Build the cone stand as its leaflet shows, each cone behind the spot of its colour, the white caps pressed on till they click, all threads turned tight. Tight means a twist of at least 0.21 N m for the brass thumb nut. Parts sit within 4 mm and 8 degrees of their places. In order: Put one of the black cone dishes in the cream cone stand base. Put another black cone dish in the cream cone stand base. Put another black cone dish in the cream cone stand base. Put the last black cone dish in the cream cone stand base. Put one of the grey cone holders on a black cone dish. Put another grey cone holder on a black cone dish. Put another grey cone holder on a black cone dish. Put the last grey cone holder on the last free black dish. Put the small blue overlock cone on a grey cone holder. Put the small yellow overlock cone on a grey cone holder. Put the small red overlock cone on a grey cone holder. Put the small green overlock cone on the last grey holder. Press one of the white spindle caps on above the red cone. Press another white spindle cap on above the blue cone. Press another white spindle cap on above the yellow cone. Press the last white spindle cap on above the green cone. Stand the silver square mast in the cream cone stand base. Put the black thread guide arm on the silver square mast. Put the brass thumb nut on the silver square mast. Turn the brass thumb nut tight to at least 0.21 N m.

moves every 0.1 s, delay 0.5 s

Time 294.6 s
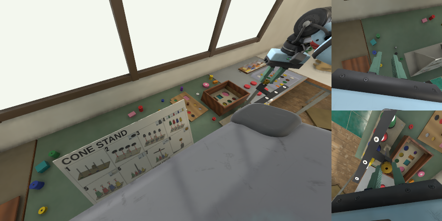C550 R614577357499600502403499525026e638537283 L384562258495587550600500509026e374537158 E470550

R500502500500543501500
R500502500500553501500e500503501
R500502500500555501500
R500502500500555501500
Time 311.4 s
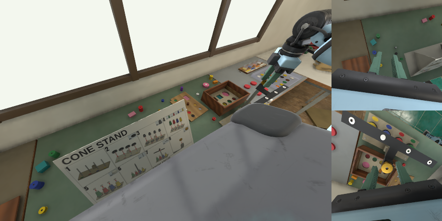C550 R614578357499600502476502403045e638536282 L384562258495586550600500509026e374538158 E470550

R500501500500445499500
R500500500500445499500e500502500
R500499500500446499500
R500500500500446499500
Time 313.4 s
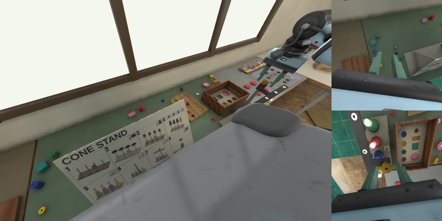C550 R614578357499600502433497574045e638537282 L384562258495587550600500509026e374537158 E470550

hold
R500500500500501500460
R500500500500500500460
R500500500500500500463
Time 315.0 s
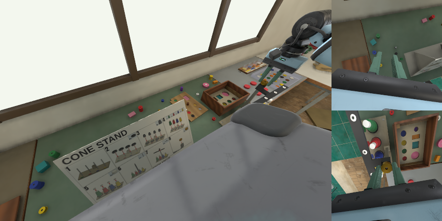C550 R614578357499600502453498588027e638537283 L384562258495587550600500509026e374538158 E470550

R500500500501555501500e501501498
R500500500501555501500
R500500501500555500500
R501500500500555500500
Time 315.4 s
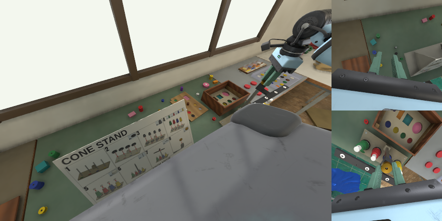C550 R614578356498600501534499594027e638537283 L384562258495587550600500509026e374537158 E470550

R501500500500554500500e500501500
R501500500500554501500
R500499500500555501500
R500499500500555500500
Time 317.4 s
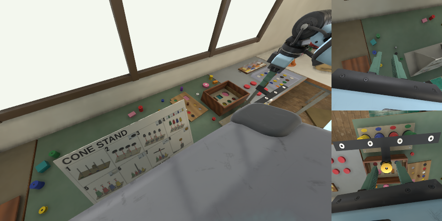C550 R614578357499600502422500437046e638535282 L384562258495587550600500509026e374538158 E470550

R500500500500445499500e500503501
R500500500500445499500
R500500500500446499500
R500501500500446499500
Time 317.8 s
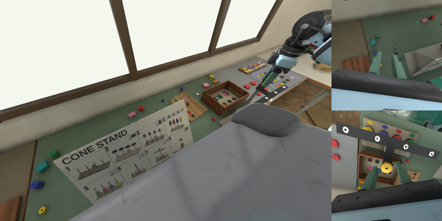C550 R614578357499600502457501410046e638536282 L384562258495587550600500509026e374538158 E470550

R500500500500445499500
R500500500500445499500e500502500
R500500500500446499500
R500500500500446499500
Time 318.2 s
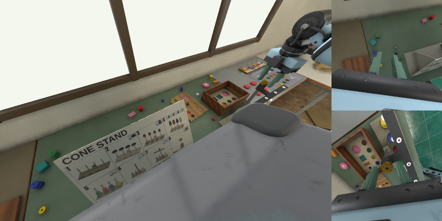C550 R614578357499600502537502407046e638537283 L384562259495587550600500509026e374538158 E470550

R500500500500445499500
R500500500500445499500e500503501
R500500500500446499500
R500500500500446499500
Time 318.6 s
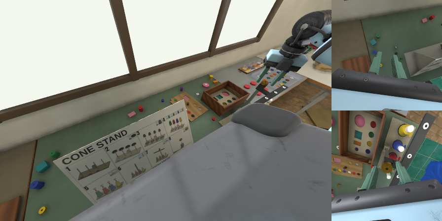C550 R614578357499600502593502464046e638536282 L384562258495587550600500509026e374537158 E470550

R500500500500446499500
R500500500500446500500e500501500
R500500500500445499500
R500500500500445499500
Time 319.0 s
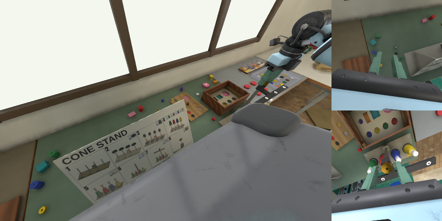C550 R614578357499600502590500544046e638537283 L384562258495586550600500509026e374538158 E470550

R500500500500446499500e500502501
R500500500500446499500
R500500500500445499500
R500500500499445499500
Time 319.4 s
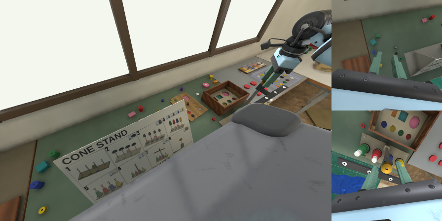C550 R614578357499600502529499596046e638537282 L384562258495587550600500509026e374537158 E470550

R500500500500446499500e500503500
R500500500500449499500
R500500500500468499500
hold
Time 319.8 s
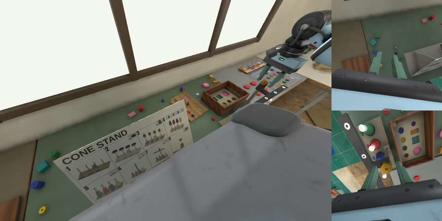C550 R614578357499600502449498586046e638537283 L384563259495587550600500509026e374538158 E470550

hold
hold
R500500500500500500460
R500500500500500500460
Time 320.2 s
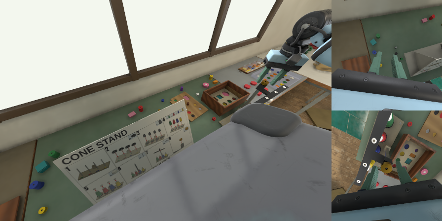C550 R614578357499600502404499527046e638537283 L384562258495587550600500509026e374537158 E470550

R500500500500500500460
R500500500500500500471
hold
hold
R500500500500512501500
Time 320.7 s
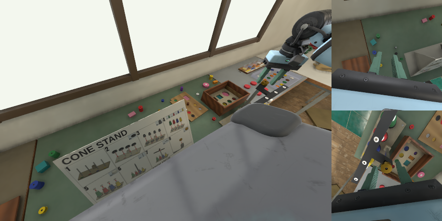C550 R614578357499600502403499524044e638537283 L384562258495587550600500509026e374537158 E470550

R500500500500532501500
R500500500500546501500
R500500500500550501500e500503501
R500500500500551501500
R500500501500551501500
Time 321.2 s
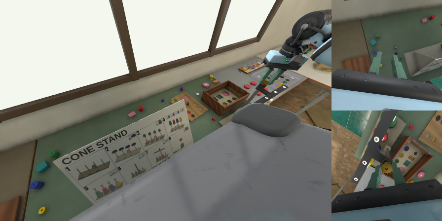C550 R614578357499600502403499523027e638537283 L384562258495587550600500509026e374537158 E470550

R500500500500551501500
R500500500500551500500
R500500500501551500500
R500499500501551500500e500501500
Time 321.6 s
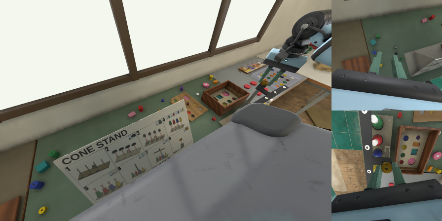C550 R614578357499600501433498574027e638537283 L384562258495587550600500509026e374537158 E470550

R500499500500551501500
R500499500500551501500
R500499500501551501500
R500499500501551500500e501501498
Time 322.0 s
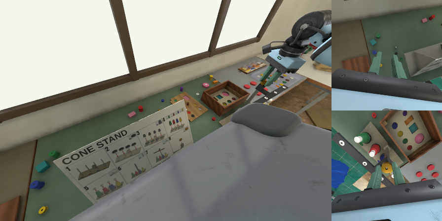C550 R614578357499600501504499600027e638537283 L384562258495587550600500509026e374538158 E470550

R500499500500551500500
R500499500500551500500
R500500500500551500500
R501500500500551501500e500502500
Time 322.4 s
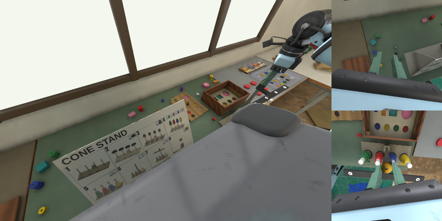C550 R614578356498600501573500569027e638536283 L384562258495587550600500509026e374537158 E470550

R501500500500551501500
R500500500500551500500
R500500500500551500500
R500499500500551501500
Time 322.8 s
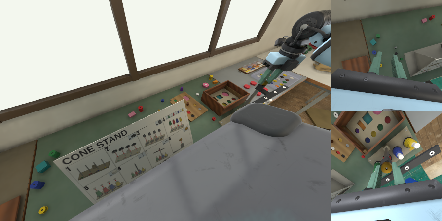C550 R614578357498600502600502499027e638537283 L384563259495587550600500509026e374538158 E470550

R500499500500551501500e500502500
R500499500500551501500
R500499500500551501500
R500499500500552501500
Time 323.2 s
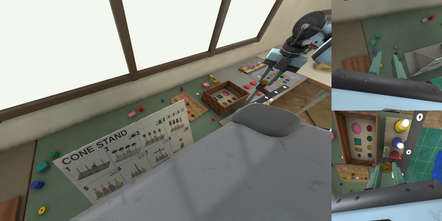C550 R614578357499600502571502429027e638536282 L384562258495587550600500509026e374537158 E470550

R500499499500540501500
R500500499500519500500e500502501
R500500499500505500500
hold
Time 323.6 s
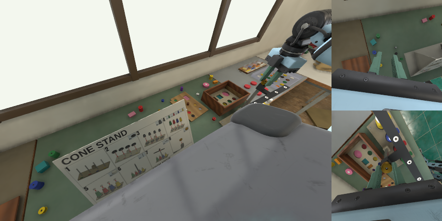C550 R614578357499600502502502400027e638536282 L384562258495587550600500509026e374537158 E470550

hold
R500500500500518500500
R500500500500532500500
R500500500500524500500
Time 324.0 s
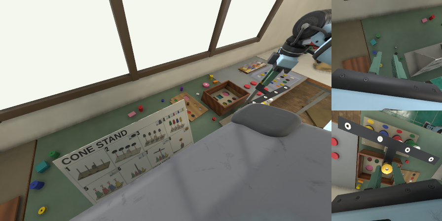C550 R614578357499600502450501414027e638536282 L384562258495587550600500509026e374537158 E470550

R500500499
R500500499500502501500
hold
hold
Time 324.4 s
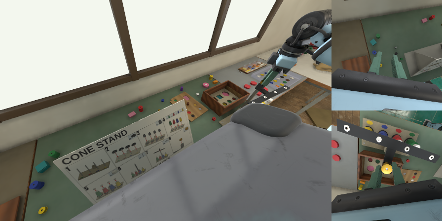C550 R614578357499600502440501420026e638536282 L384562258495587550600500509026e374537158 E470550

R500500500500501500519
hold
hold
hold
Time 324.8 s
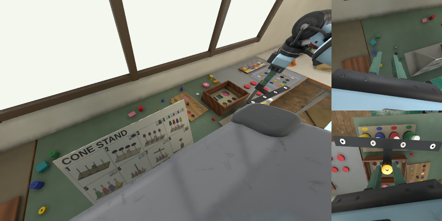C550 R614578357499600502425501434027e638535282 L384562258495587550600500509026e374537158 E470550

R500500500500496500500
R500500500500477500500
R500500500500456499500e500503501
R500499500500447499500
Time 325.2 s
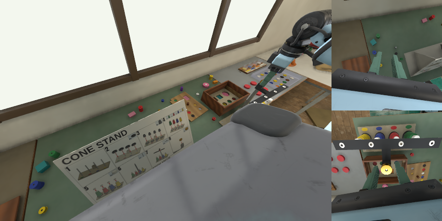C550 R614578357499600502424501435046e638535282 L384562258495587550600500509026e374537158 E470550

R500500500500446499500
R500500500500445499500
R500500500500445499500e500501500
R500500500500445499500
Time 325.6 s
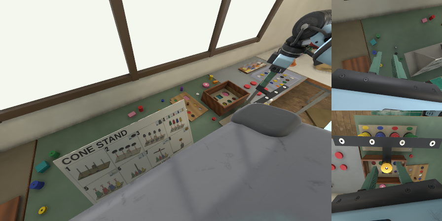C550 R614578357499600502435501424046e638535282 L384562258495587550600500509026e374537158 E470550

R500500500500445499500
R500500500500446499500e500503501
R500500500500446499500
R500500500500445499500
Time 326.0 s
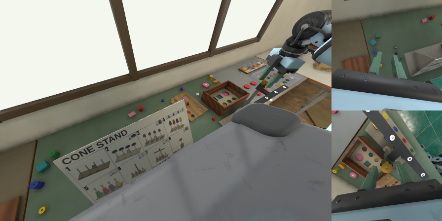C550 R614578357498600502510502401046e638536282 L384562258495587550600500509026e374538158 E470550

R500500500500445499500
R500500500500445499500e500502500
R500500500500445499500
R500500500500445499500
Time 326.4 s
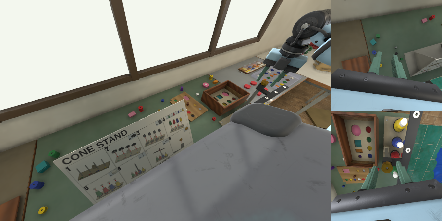C550 R614578357499600502580502440046e638536283 L384562258495587550600500509026e374538158 E470550

R500500500500449500500
R500500500500469500500
R500500500500489500500
hold
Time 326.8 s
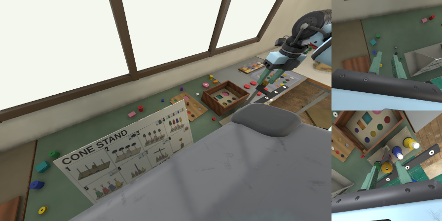C550 R614578357499600501598501519046e638537283 L384562258495587550600500509026e374537158 E470550

R500500500500500500460
R500500500500501500460
R500500500500501500460
R500500500500500500471
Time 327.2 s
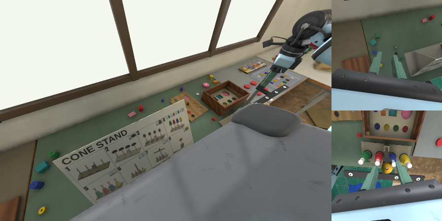C550 R614578357499600502564500577046e638536283 L384562258495587550600500509026e374537158 E470550

R500500500500503500500
R500500500500519500500e500503501
R500500500500537501500
R500500500500545501500
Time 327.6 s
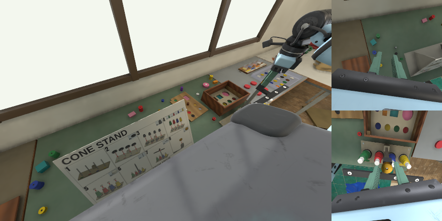C550 R614578357499600502563500578029e638536282 L384562258495587550600500509026e374537158 E470550

R501500499500546500500
R500500500500546500500e500501500
R500500500500544501500
R501500501500528500500
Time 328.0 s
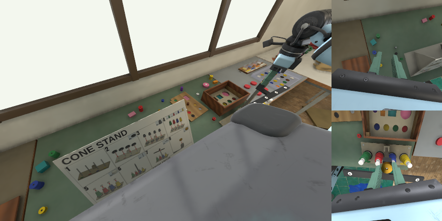C550 R614578357499600502572500570027e638537283 L384562258495587550600500509026e374537158 E470550

R501500500500510500500
hold
hold
R501500500500518500500
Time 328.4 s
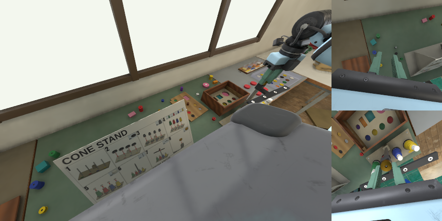C550 R614578357499600502600501510028e638537283 L384562258495587550600500509026e374538158 E470550

R501500500500533500500
R501500500500525500500
hold
hold
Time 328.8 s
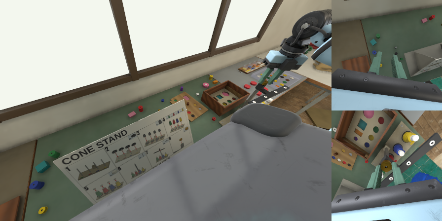C550 R614578357498600502599502485026e638536283 L384562258495587550600500509026e374537158 E470550

hold
R501502500
R501504500
R501506500
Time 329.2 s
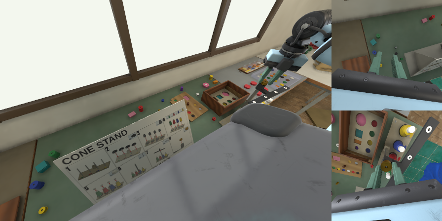C550 R614578357498600502590502456027e638536282 L384562258495587550600500509026e374537158 E470550

R501507500
hold
hold
R500506500
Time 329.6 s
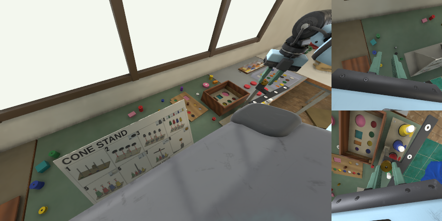C550 R614578357498600502589502455027e638536282 L384562258495586550600500509026e374538158 E470550

hold
R500505500
R500503500
R500500500499500500513
hold
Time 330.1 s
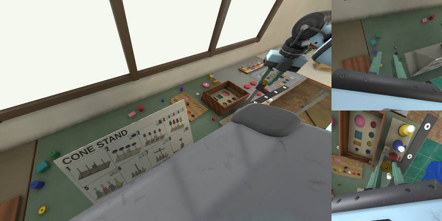C550 R614579357499600502589502455027e638536282 L384562258495587550600500509026e374538158 E470550

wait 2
R500500500500502500500
R500500500500516500500e500503501
R500500500500530500500
R500500501500536501500
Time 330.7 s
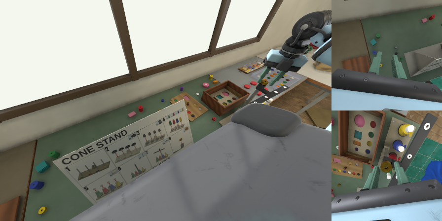C550 R614579357499600502589502454040e638536282 L384562258495587550600500509026e374537158 E470550

R500500500500535501500
R500500500500522500500
hold
hold
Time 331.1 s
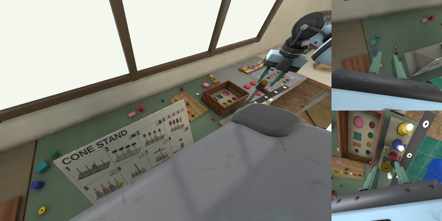C550 R614579357499600501584502446040e638536282 L384562258495586550600500509026e374537158 E470550

hold
R498500503
R495500505
R494500507
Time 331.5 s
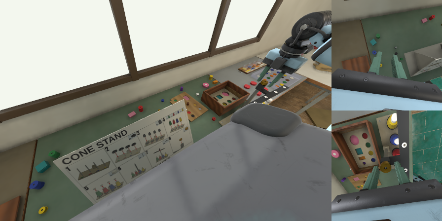C550 R614579357499600502551502414040e638536282 L384562258495587550600500509026e374538158 E470550

R494500507
R495500506
R495500506
R497500504
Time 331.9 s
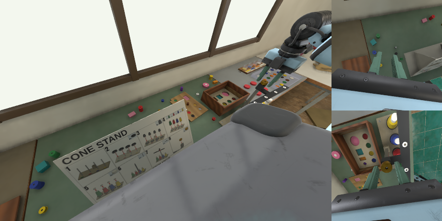C550 R613579358499600502551502414040e638536283 L384562258495587550600500509026e374538158 E470550

hold
R499500501
R500500499
R501500498
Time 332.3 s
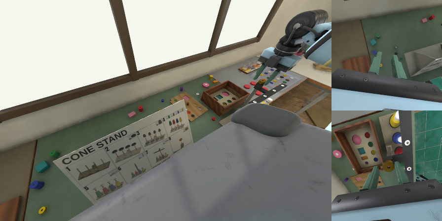C550 R611579360499600501551502414040e636537286 L384562258495587550600500509026e374538158 E470550

R501500498
hold
R501500499
R501500498
R501500498
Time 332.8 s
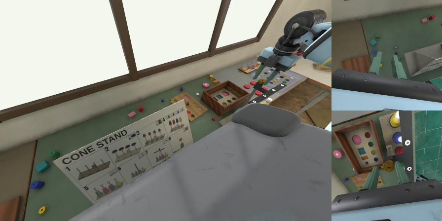C550 R611579360499600501551501414041e636537287 L384562258495587550600500509026e374538158 E470550

R501500498
R501500498
R501500498
R502500497
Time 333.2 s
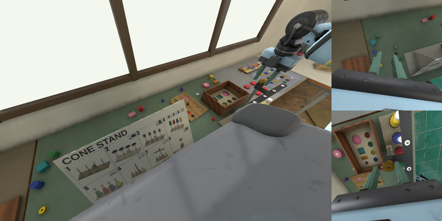C550 R611579360499600502551502414040e636537286 L384562258495587550600500509026e374538158 E470550

hold
hold
hold
R498500503
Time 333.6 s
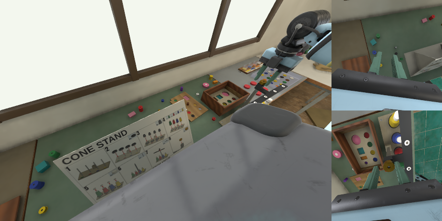C550 R612579359499600502551502414040e637536285 L384562258495587550600500509026e374538158 E470550

R496500506
R495500507
R496500506
R497500504
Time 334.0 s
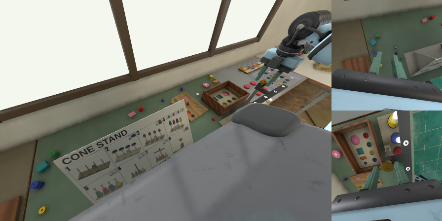C550 R612579358499600502551502414040e637536284 L384562258495587550600500509026e374538158 E470550

hold
R499500501
R500500499
R501500498
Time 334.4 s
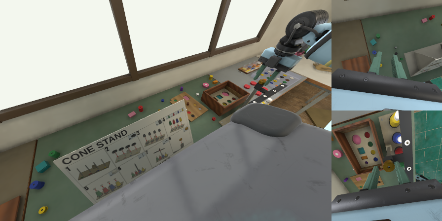C550 R611579360499600501551502414040e636537286 L384562258495587550600500509026e374538158 E470550

hold
R500500499e501503498
R500500499
R501500499
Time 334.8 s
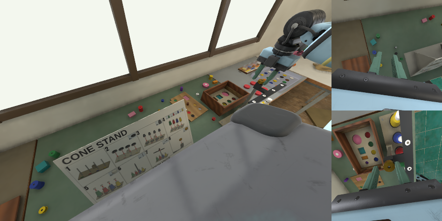C550 R610579361499600501551501414041e636537288 L384562258495586550600500509026e374538158 E470550

hold
hold
R500500499
hold
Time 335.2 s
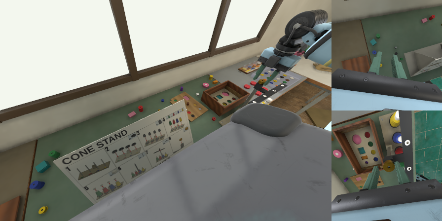C550 R611579360499600501551502414040e636537286 L384562258495587550600500509026e374538158 E470550

hold
R500500499
R501500499
hold
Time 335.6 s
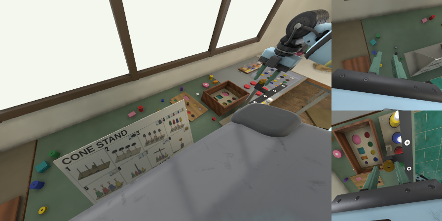C550 R611579359499600502551502414040e636537286 L384562258495587550600500509026e374537158 E470550

R501500499
R501500498
R501500497
R501500498
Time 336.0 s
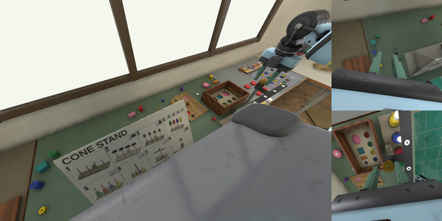C550 R611578359499600502551502414040e637537286 L384562258495587550600500509026e374537158 E470550

hold
hold
R499500503
R497500506
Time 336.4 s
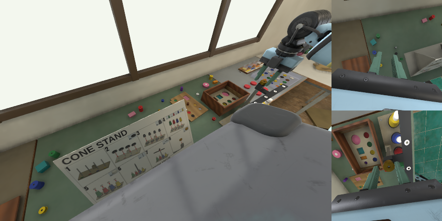C550 R612579358499600502551502414040e637537285 L384562258495587550600500509026e374537158 E470550

R496500507
R496500506
R498500504
hold
R500500501
